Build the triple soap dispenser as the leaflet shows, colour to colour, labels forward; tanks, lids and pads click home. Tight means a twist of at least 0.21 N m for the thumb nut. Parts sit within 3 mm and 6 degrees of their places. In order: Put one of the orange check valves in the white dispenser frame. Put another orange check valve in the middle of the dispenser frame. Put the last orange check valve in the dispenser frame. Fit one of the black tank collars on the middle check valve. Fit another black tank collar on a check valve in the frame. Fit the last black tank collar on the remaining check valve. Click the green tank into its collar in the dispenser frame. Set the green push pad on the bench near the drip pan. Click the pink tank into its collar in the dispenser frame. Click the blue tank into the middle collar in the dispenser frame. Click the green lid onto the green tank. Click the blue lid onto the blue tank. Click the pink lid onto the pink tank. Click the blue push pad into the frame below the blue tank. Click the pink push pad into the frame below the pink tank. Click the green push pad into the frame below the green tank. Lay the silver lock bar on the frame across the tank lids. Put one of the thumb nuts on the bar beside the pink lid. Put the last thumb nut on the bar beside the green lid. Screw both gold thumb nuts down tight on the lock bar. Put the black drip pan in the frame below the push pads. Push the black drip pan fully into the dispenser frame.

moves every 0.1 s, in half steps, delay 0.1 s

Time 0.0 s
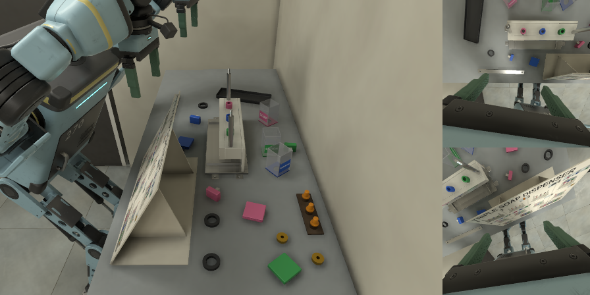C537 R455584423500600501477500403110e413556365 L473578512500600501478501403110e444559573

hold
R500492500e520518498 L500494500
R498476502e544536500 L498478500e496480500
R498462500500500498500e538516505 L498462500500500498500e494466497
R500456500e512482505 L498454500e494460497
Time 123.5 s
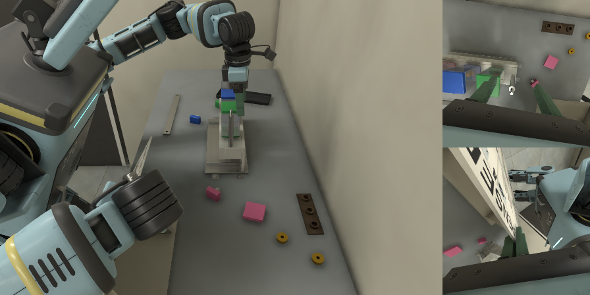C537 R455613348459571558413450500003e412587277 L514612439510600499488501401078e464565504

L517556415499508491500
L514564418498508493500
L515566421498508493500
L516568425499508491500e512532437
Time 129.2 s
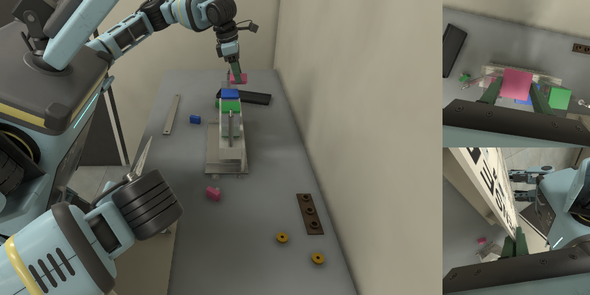C537 R454613348459571558413450500003e412587277 L513610493526596499495500400057e441571543

L475528544
L489528522
L496518507
hold
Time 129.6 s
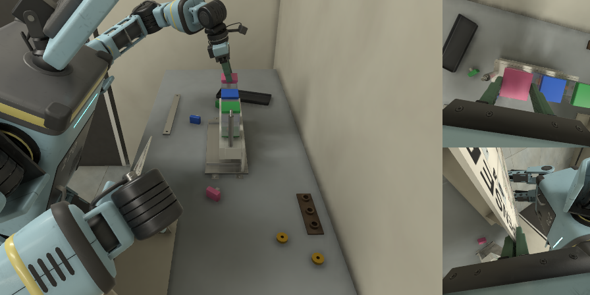C537 R454613349459571558413450500003e412587276 L507616503526597499498500400057e433576551

hold
hold
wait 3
L502500501497500495500
L502502501494498492500
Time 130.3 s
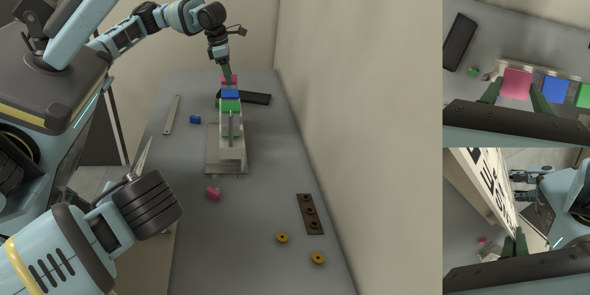C537 R455613348459571558413450500003e412587277 L507617503526597499498500400057e433576551

L500504500494498494500
L500504500494500494500
L500506500
L500508500
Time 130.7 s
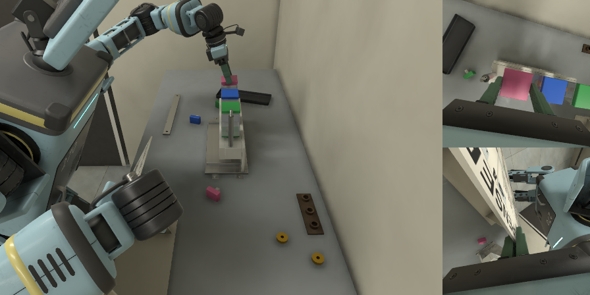C537 R455613348459571558413450500003e412587277 L507618503531595495499495400057e430578553

L499504502
L496502505
L497502503501500503500
L497506501504500506500
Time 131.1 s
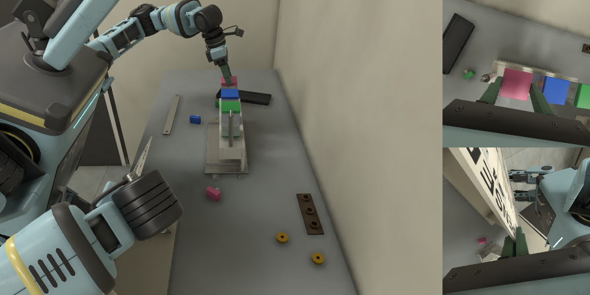C537 R455613348459571558413450500003e412587277 L507618504531595494498495400057e429579554

L500508500508500507500
L503508499508500507500e514486488
L500504500506500506500
L500502500
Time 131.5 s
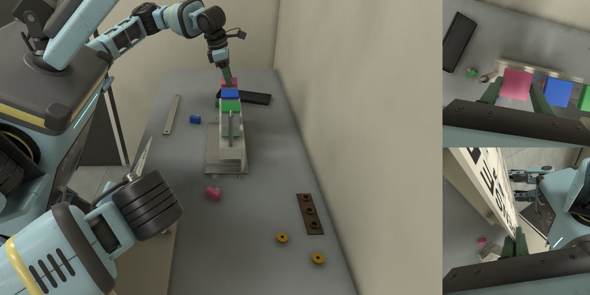C537 R455613348459571558413450500003e412587276 L507620503526596500498500400057e432577552

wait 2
L500512500
L500522500
L500532500
L500538500
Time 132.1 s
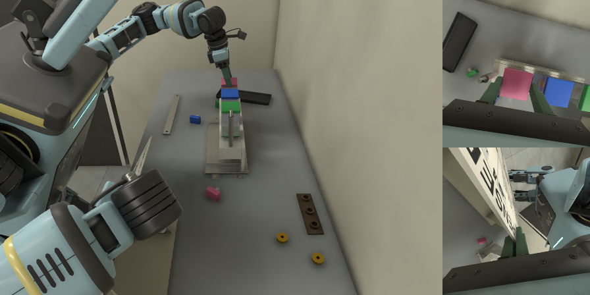C537 R454613348460571558413450500003e412587277 L507620503527596500498501400057e432577551

L499540502
L499538502
L499528502
L499518502
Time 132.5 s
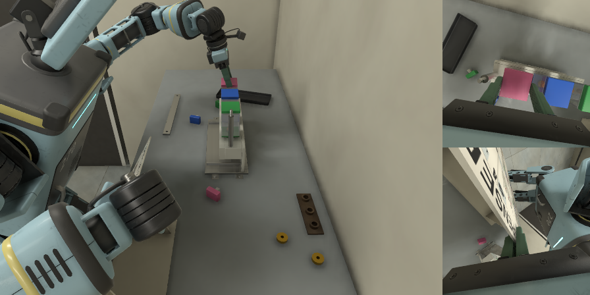C537 R454613348459571558413450500003e412587277 L507620503528596500499500400057e432577552

L500506500
L500498500
L500496500
hold
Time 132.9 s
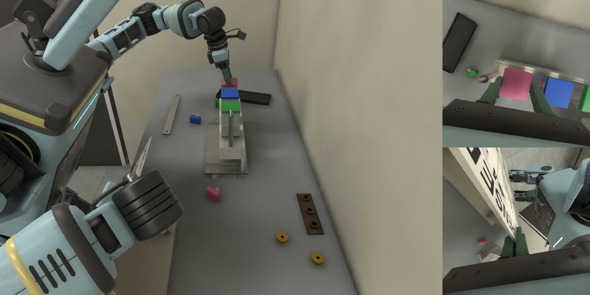C537 R454613348459571558413450500003e412587277 L507620503527596500499500400057e432577551

hold
L498498499499500502512
L498500499
hold
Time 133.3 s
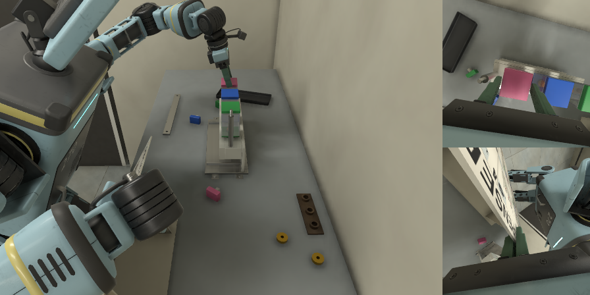C537 R454613348459571558413450500003e412587277 L507620503527596500499500400068e432577551

hold
L500500500
L499494502
L499480502
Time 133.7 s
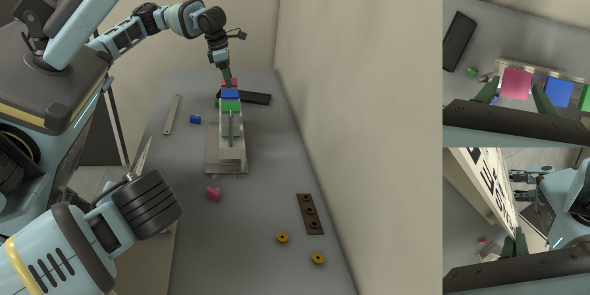C537 R455613348459571558413450500003e412587277 L507620503526597500499500400069e432577551

L493468502
L469468511
L442478523500496500495e454498525
L430502528501478498500
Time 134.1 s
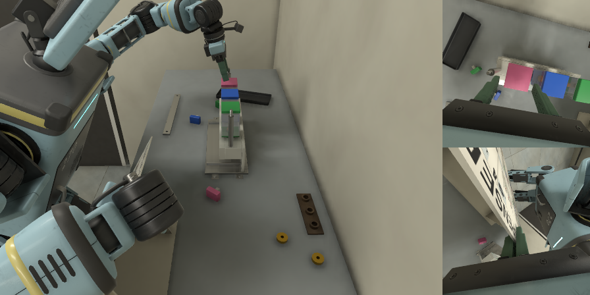C537 R455613348459571558413450500003e412587277 L502614505526597500499500400069e430576552

L430526528501458498500
L439546526501446498500
L448556523501438496500
L456562519501436496500
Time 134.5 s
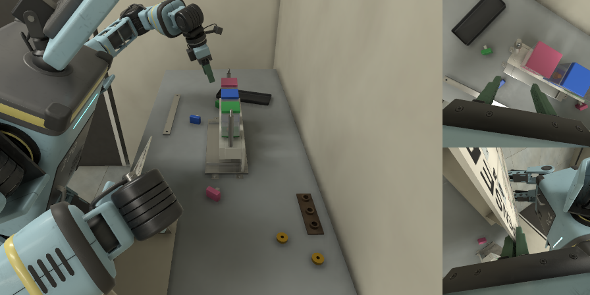C537 R454613348459571558413450500003e412587276 L488620511527596509532500405064e419580559

L458564518501436496500
L463566517503436497500
L465570516503436499500e502508501
L468570513503436499500
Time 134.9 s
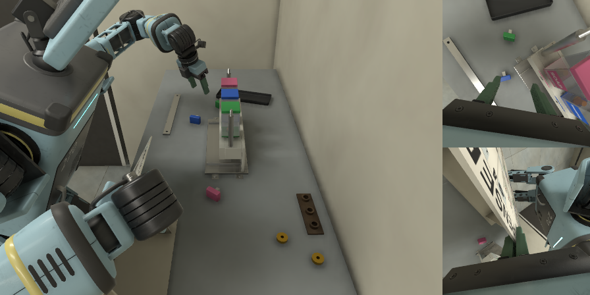C537 R454613348459571558413450500003e412587276 L479635515521595523573501431064e416585561

L471570512503440497500
L476574509503456499500
L483572507501474498500
L491558503500488500500
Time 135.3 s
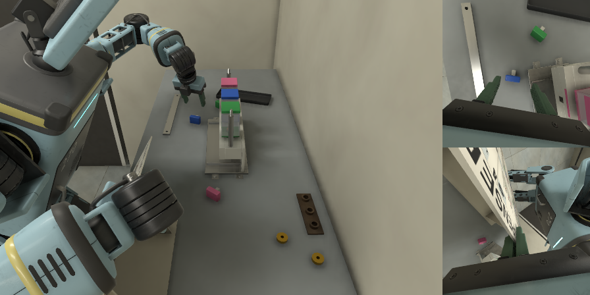C537 R455613348459571558413450500003e412587277 L473651518512594532593500464064e418588560

L493540502500496500500
L498520499
L500506500
hold
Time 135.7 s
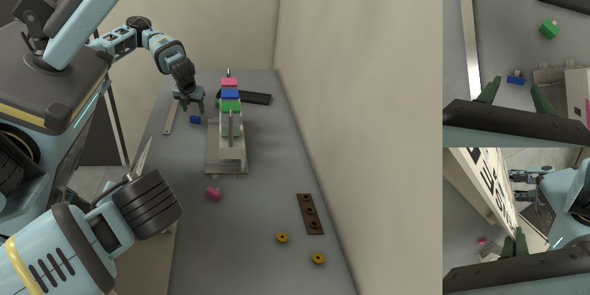C537 R454613348459571558413450500003e412587277 L472658518511594532595500467064e419591560

hold
L500516500
L500532500
L499538502
L499538502
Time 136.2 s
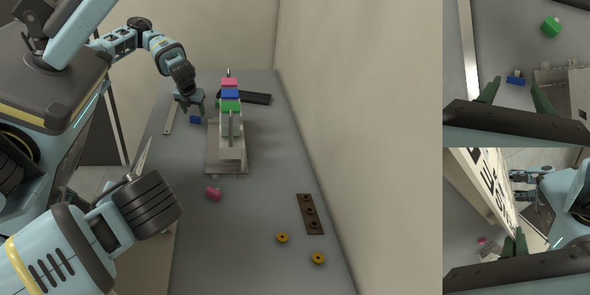C537 R454613348459571558413450500003e412587277 L472662518511594532595500467064e420592560

L500534500e509502497
L500524500
L500512500
L500504500
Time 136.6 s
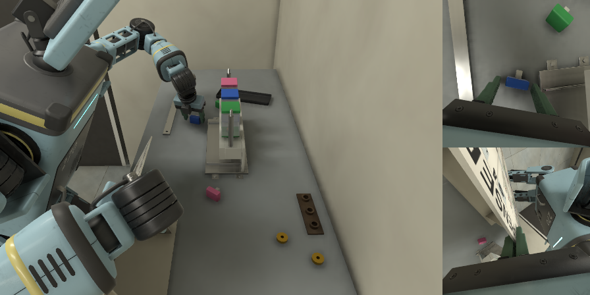C537 R455613348459571558413450500003e412587277 L472669518511594532595500467064e421593559

hold
L500500500500500500469
hold
hold
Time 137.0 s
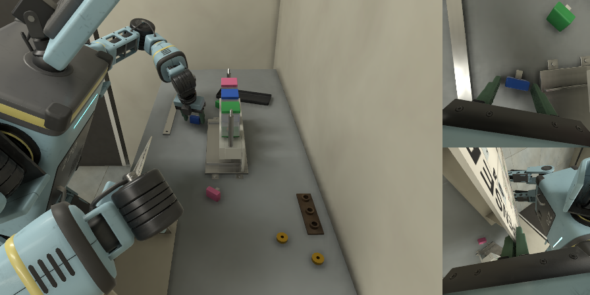C537 R454613348459571558413450500003e412587277 L472669518511594532595500467060e422593559

hold
hold
hold
L503486497500506500500
L505472491500516500500
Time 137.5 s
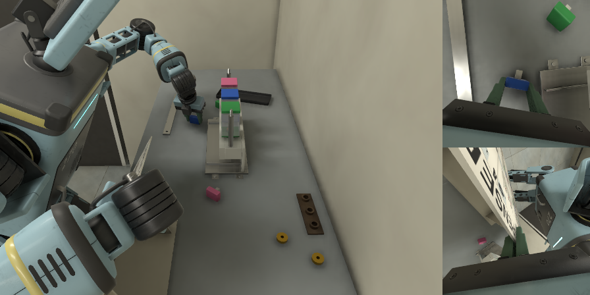C537 R454613348459571558413450500003e412587277 L472669518511594532595500467043e422594559

L511468472500532500500
L519468454500548500500
L527468442500558500500
L529472436498562499500e525478489
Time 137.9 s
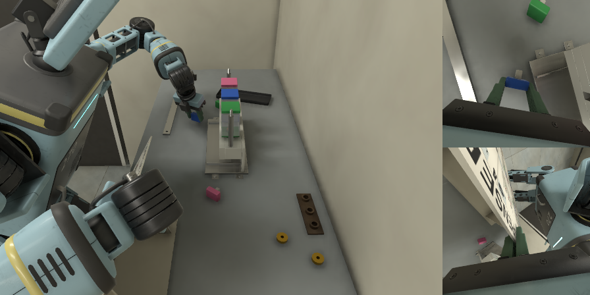C537 R454613348459571558413450500003e412587277 L474663512518594529584500446043e423592559

L527476435498564499500
L526476433500564500500
L526480433500562500500
L526480433500560500500
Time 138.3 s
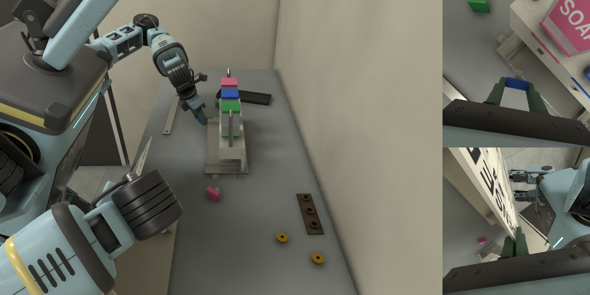C537 R454613348459571558413450500003e412587277 L480657498530594516549499413043e429588555

L523482436500558500500e528480480
L523482442500552500500e528482480
L521488463500534500500e519492485
L517496480498518499500
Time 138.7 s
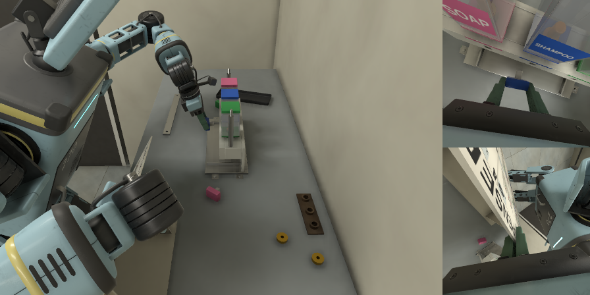C537 R454613348459571558413450500003e412587277 L486653484534594502507500400043e435584551

L509498492
hold
hold
hold
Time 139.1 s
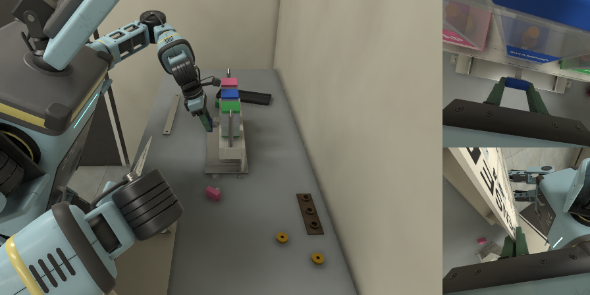C537 R454613348459571558413450500003e412587277 L488652481534594499499499400043e437584550

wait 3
L503502503502508494500
L505504504502514486500
L506504502501516484500
L506502502501514485500
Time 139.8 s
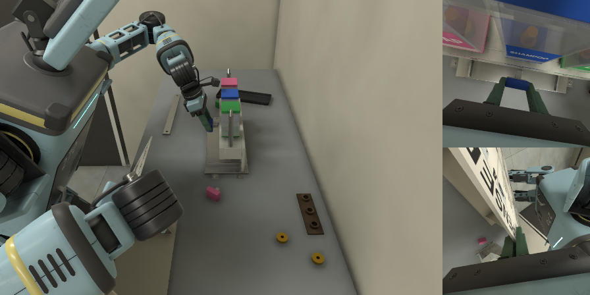C537 R455613348459571558413450500003e412587277 L489653481538592498494500400043e435585551

L506500502499508491500
L506500500
L506502502
L503504503
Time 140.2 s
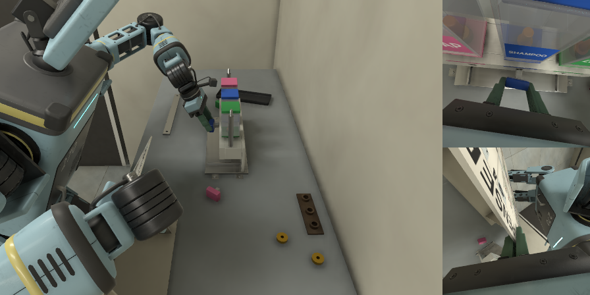C537 R454613348459571558413450500003e412587277 L490653482544589494487500401043e433587553

L501502503501494504500
L503498499500488513500
L506496496501484517500
L508494496501484515500
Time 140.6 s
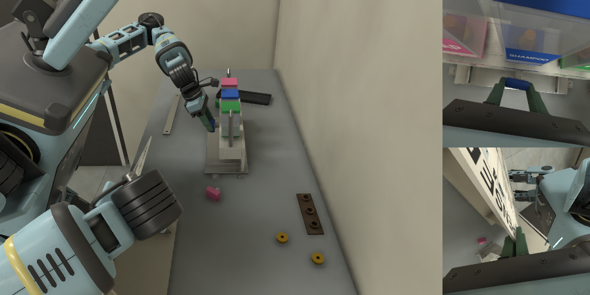C537 R454613348459571558413450500003e412587276 L490653482541591496491500400043e435586552

L503496497501490511500
L501498498
hold
hold
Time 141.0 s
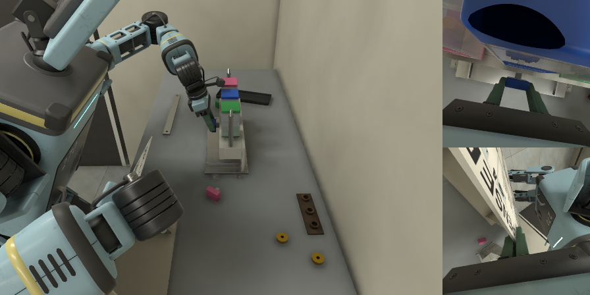C537 R455613348459571558413450500003e412587277 L491652481533594500499500400043e439584549

L515500501499500497500e504494495
L529500501499500496500
L535498501
L537498502500500494500
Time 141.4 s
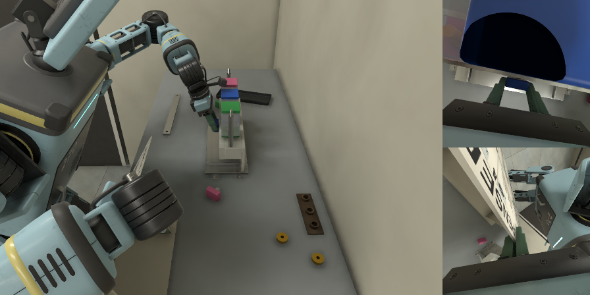C537 R454613348459571558413450500003e412587277 L494652481534594499499500400043e439583548

L537498502
hold
L525498502500500494500
L514500502499500496500
